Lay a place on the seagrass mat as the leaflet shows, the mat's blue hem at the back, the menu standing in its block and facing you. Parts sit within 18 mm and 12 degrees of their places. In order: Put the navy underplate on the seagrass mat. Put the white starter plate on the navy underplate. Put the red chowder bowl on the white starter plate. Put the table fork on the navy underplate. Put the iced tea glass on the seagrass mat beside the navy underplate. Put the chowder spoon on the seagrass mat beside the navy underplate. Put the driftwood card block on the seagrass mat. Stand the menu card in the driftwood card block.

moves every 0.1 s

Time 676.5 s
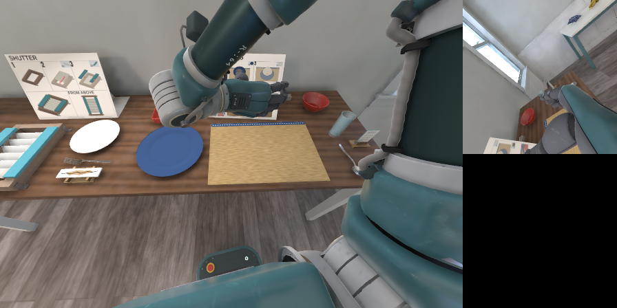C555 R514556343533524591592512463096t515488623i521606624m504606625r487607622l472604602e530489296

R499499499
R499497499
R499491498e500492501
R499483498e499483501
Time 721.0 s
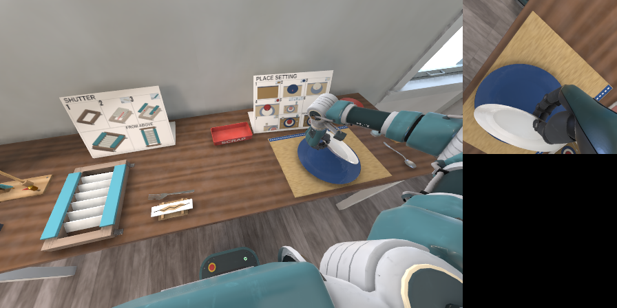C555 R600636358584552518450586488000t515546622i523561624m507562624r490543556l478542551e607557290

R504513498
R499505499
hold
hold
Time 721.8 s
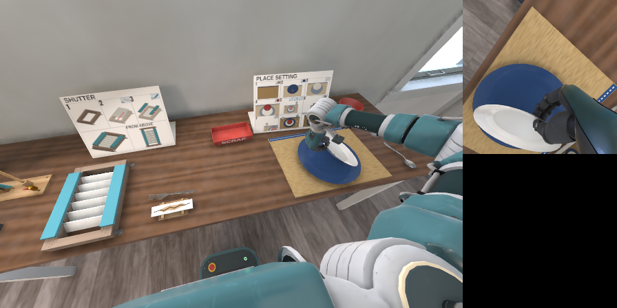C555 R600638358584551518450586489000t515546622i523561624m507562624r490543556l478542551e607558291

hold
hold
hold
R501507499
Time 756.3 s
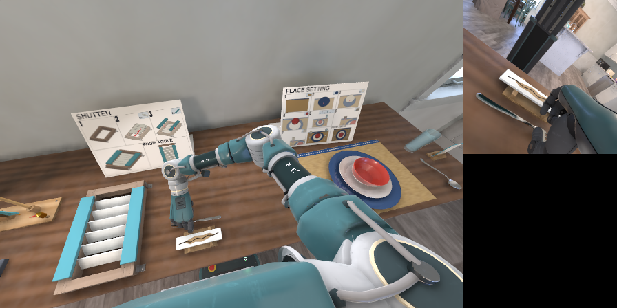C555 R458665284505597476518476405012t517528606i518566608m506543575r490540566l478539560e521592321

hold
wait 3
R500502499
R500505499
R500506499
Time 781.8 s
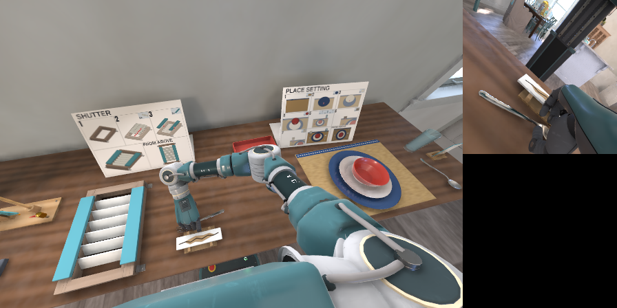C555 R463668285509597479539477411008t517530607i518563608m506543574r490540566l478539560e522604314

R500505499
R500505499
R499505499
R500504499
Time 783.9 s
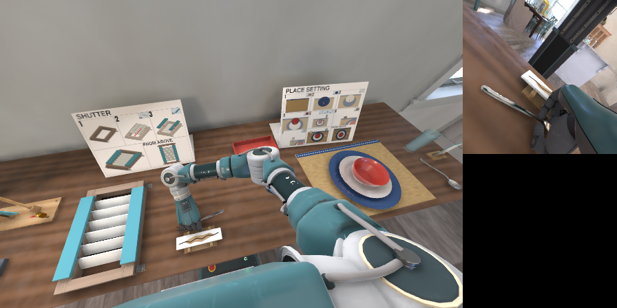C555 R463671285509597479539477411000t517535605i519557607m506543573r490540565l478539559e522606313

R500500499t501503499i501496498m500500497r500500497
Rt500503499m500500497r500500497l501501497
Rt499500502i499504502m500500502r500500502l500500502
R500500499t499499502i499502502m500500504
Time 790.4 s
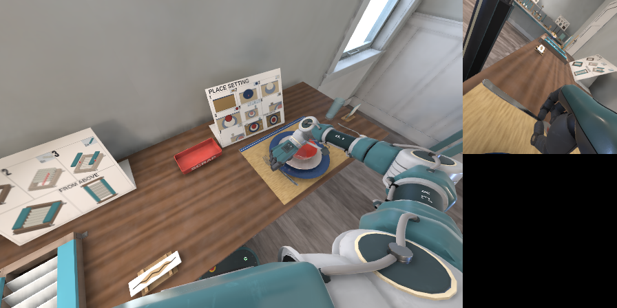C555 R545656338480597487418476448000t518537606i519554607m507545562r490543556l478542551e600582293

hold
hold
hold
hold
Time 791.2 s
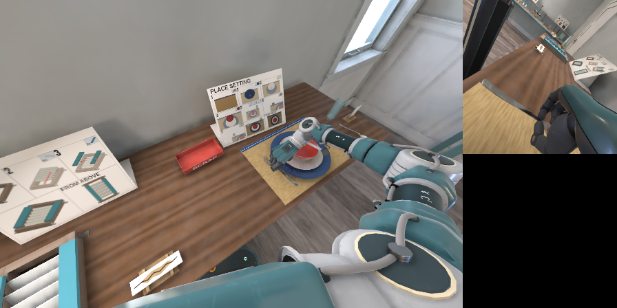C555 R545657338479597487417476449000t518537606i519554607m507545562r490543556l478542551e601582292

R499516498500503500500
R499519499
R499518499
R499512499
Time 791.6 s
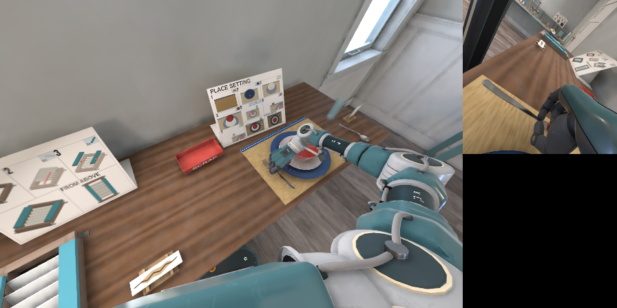C555 R545665338479597487417475451000t518537606i519554607m507545562r490543556l478542551e599585293

R499506499
hold
hold
hold
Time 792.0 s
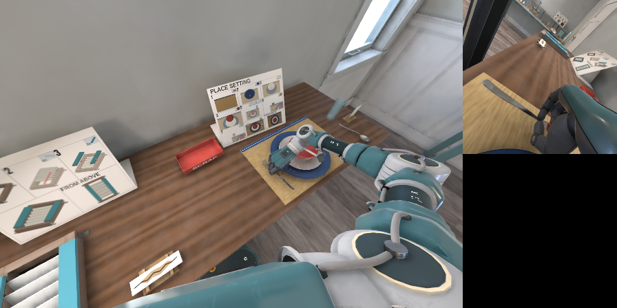C555 R545666338479597487417476451000t518537606i519554607m507545562r490543556l478542551e599586293

hold
hold
R499498499
hold
R499498499
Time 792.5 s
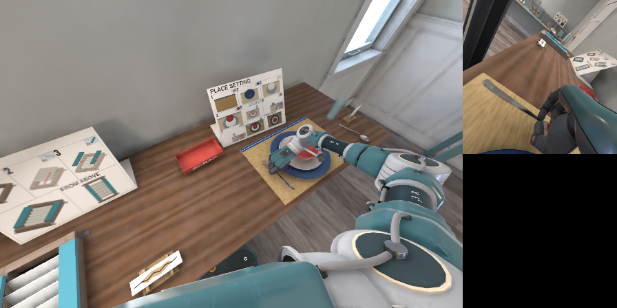C555 R545665338479597487417476451000t518537606i519554607m507545562r490543556l478542551e599586293

hold
Rt499504498
hold
R499500499
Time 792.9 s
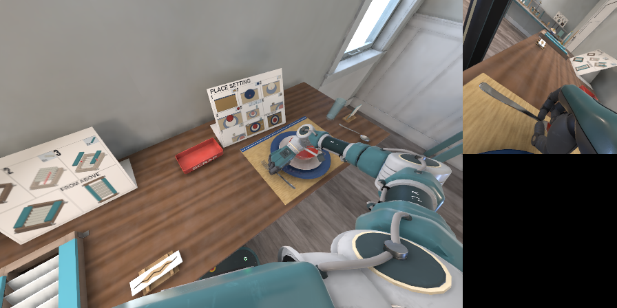C555 R545665338479597487417476451000t517537606i519554607m507545562r490543556l478542551e599586293

R498502500
R498504500
R499505500
R499504499501500500500
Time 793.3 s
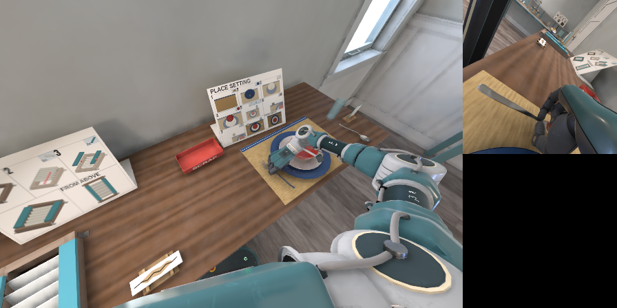C555 R545667338479597487417476451000t517537606i519554607m507545562r490543556l478542551e598587294

R499504498
R499504498
R500505499
R500504499
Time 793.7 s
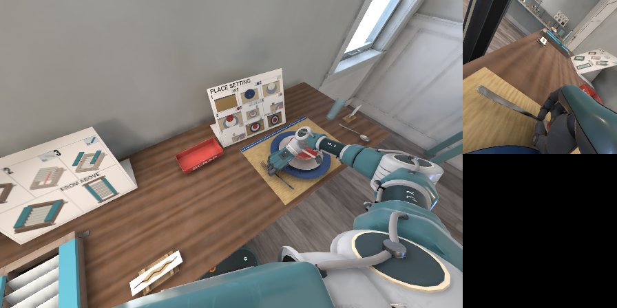C555 R545669338479597488417476450000t517538606i519554607m507545562r490543556l478542551e598588294

R500503499t501504498i500497499
R499499499
hold
hold
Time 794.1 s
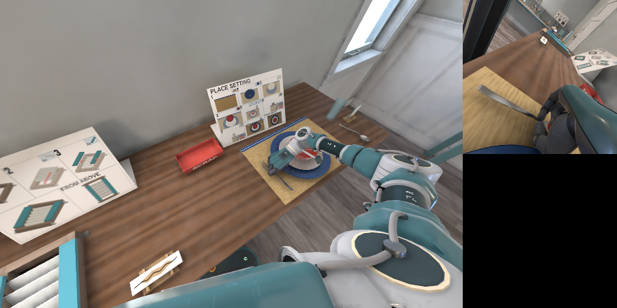C555 R545669338479597488417476450000t517538606i519554608m507545562r490543556l478542551e598588294

hold
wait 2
Rt501504498
Rt500502499i500498499
Rt500499500i500501500
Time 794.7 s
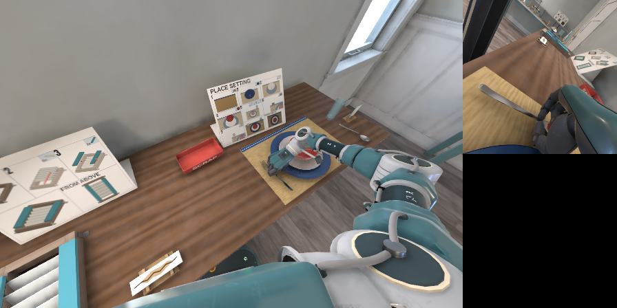C555 R545669338479597488417476450000t517538606i519555608m507545562r490543556l478542551e598588294

hold
Rt500498500i500502500
Rt500497500i500502500
Rt500496500i500503499
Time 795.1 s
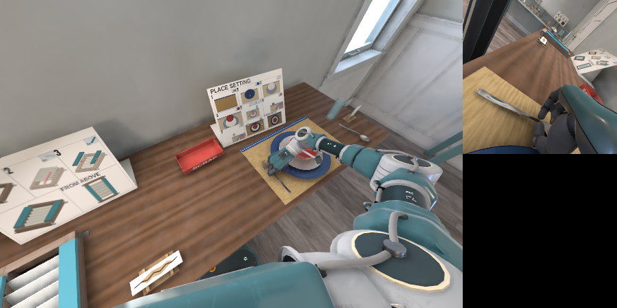C555 R545669338479597488417476450000t517536606i519557608m507545562r490543556l478542551e598588294

Rt500494502i499503500
R500500499t500494501
hold
Rt500495500
hold
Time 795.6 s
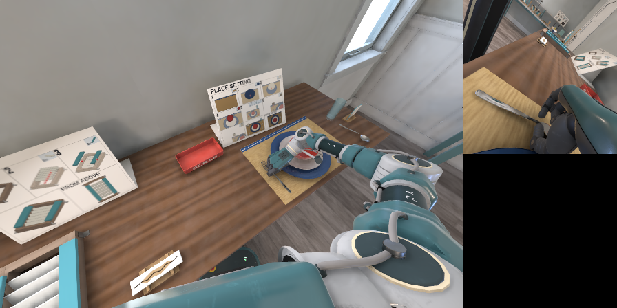C555 R545669338479597488417476450004t518533605i518560608m507545562r490543556l478542551e598588294

Rt500495501
hold
Rt499495501
hold
R502498500
R501488500
R500477499
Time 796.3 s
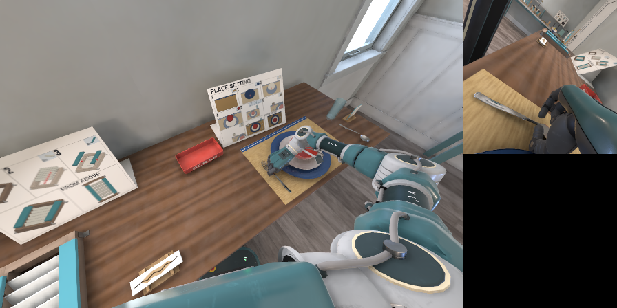C555 R545666338479597488416476450007t517530605i518560608m507545562r490543556l478542551e598587294

R499466499
R499459498t500502500i500501500m500499503r500499502l500499501
R502453499502497499500t501504500m500499506r500498506l501497503
R508453501505493496500t501504500r500499504l500498505
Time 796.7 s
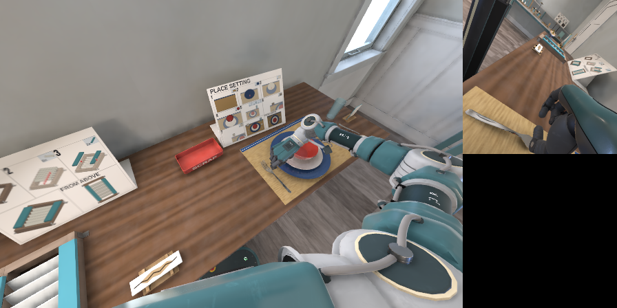C555 R545650338481598490418478448006t517531606i518561608m507544566r490541559l479540553e603580291

R518468505509487493500m500500506r500497504
R526486507513481490500m500500506r500499505l500500502
R531500509515478489500l501500502
R531505509515477489500
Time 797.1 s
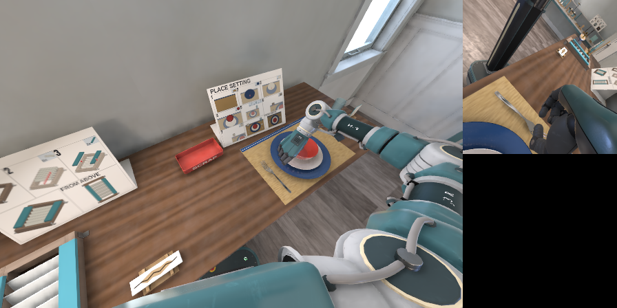C555 R557645343494600505433500426004t518533606i518561608m507544573r490540565l479539557e605575290

R531506510515477488500m499500502r500500502l500500502
R531504511514476488500r500500501l500500502
R531501513513475488500
R531499515512475488500l500500502
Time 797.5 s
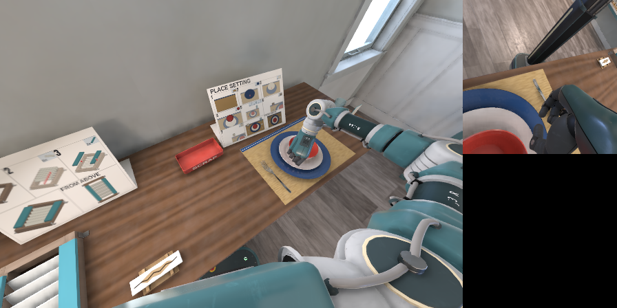C555 R570647349505597524463524410004t518533606i518561608m506544574r490540566l479539559e605573290

R531497516511475487500
R530495516510475486500
R529492517509475486500
R529490518508475486500
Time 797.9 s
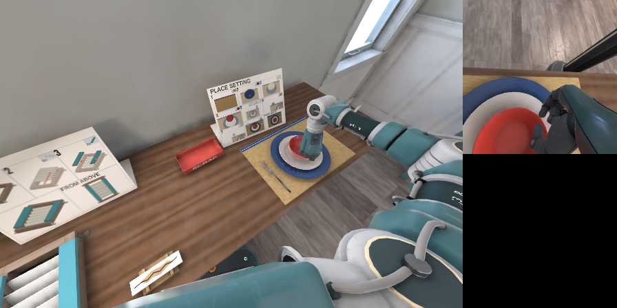C555 R583644356510591539501540408004t518533606i518561608m506544574r490540566l478539560e606571290

R528487519507475485500
R526486520506475485500
R523483520505476484500
R521482521503476483500
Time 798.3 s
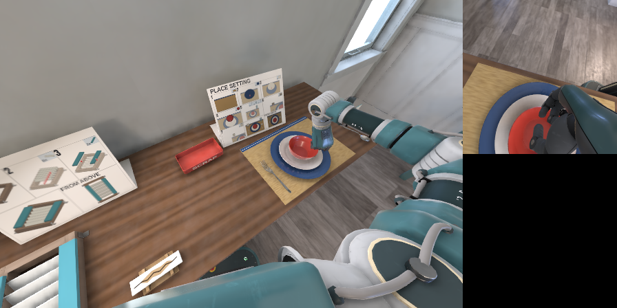C555 R593638365513585550541542419004t518533606i518561608m506544574r490540566l478539560e606569290

R517481521502476482500
R514480522501477481500
R511479522500477480500e496496507
R510479522499478480500e496495507
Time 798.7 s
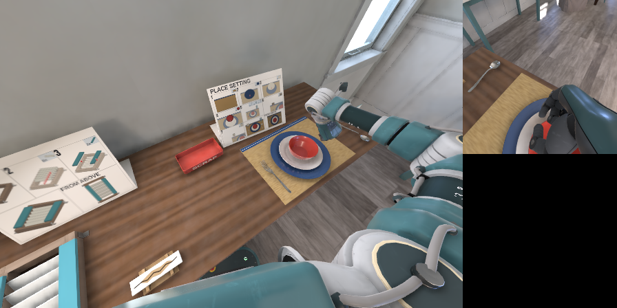C555 R600631375517581556574527438004t518533606i518561608m506544574r490540566l478539560e605568291

R509480522499478481500
R508481521500479482500
R507483517500482484500
R505486513500486487500
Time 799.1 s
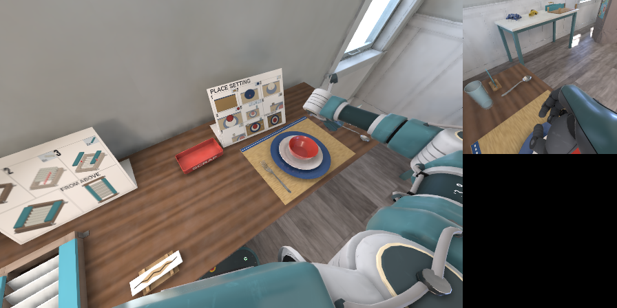C555 R603624384519578560592507461004t518533606i518561608m506544574r490540566l478539560e605567293

R503491508500491491500
R501494505500494494500
hold
hold
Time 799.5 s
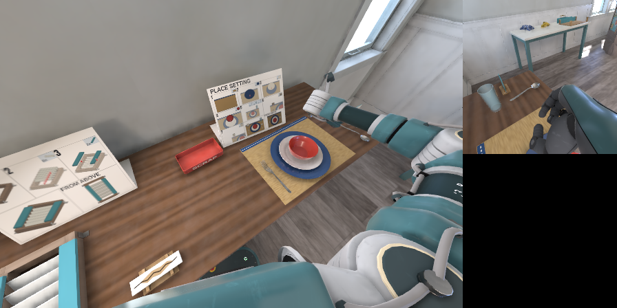C555 R604622386520577561595500468004t518533606i518561608m506544574r490540566l478539560e605566293

hold
hold
hold
R500500498
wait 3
Rt500500501
Rt500496505i499506506m500500505
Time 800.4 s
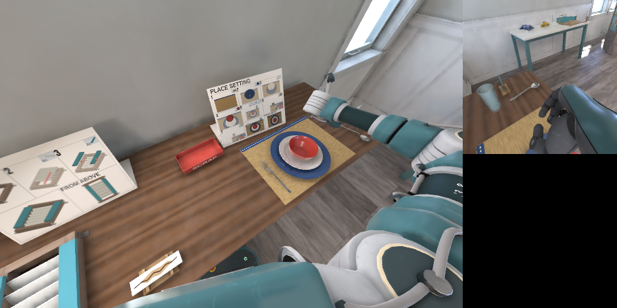C555 R604622386521577561595500468004t518533606i518561608m506544574r490540566l478539560e605566293

Rt500485515i497520516m499506525
Rt501468517i503534516m499530544
Rt498463511i504533508m498553543
Rt499473504i506521501m500549525
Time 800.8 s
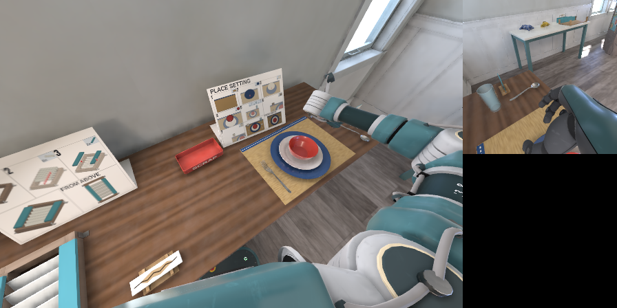C555 R604622386520577561595500468064t518503624i519594626m503570619r490540566l478539560e605566293

Rt497486499i504508499m503535506
Rt498493499i503505499m502517500
hold
hold
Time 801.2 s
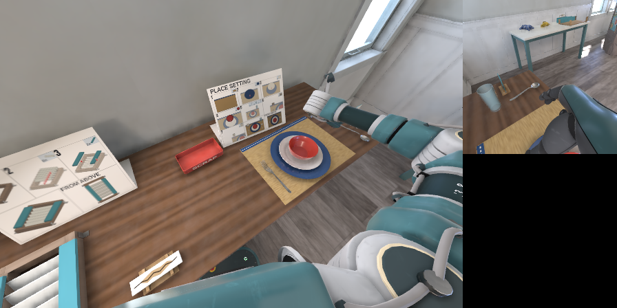C555 R604622386520577561595500468096t515488623i523606624m506606626r490540566l478539560e605566293

hold
hold
B499495502
B498488506
B496479510
